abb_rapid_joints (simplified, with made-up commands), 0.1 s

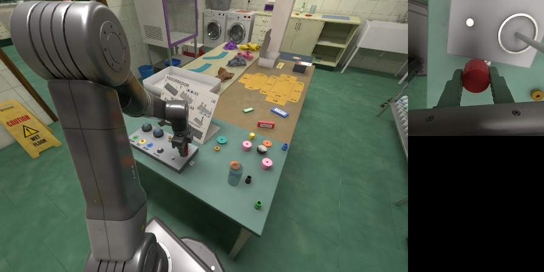R joints 55 32 100 0 48 -77, 246 -386 120, 0 0 -100, 38 -93 0, 35. Torso joints 472. Base. Head -52 45. Camera -120 -66 696, 43 -56 -71, -79 -62 0
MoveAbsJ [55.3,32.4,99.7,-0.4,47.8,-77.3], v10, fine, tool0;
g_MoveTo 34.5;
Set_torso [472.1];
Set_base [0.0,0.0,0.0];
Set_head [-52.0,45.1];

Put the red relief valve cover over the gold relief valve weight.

MoveAbsJ [50.8,33.2,97.4,0.1,49.3,-93.5], v300, fine, tool0;
g_MoveTo 24.9;
